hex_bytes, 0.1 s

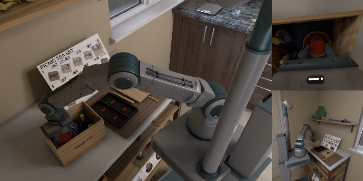R -356 819 580, -1 100 0, -73 -1 -69, 51. Base. Camera 892, -2 68 73, 100 3 0

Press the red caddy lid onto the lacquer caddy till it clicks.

7FE80081A800800800A00800800800
